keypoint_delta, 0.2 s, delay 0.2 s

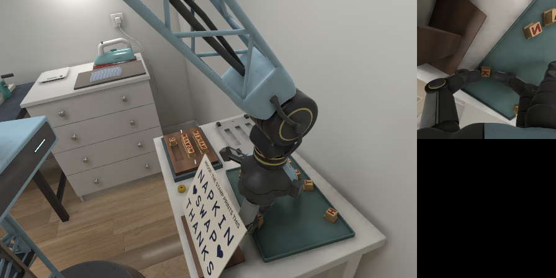R 54 470 366, -11 99 8, 64 0 77, 18, tips 0 -22 158, 30 125 157, 0 20 160, -30 124 157. Base. Camera 502, -7 57 82, 99 12 0

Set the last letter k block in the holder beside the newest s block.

R500504500507500508493500491t500505500i500499500m500494500r500500500 B500500500
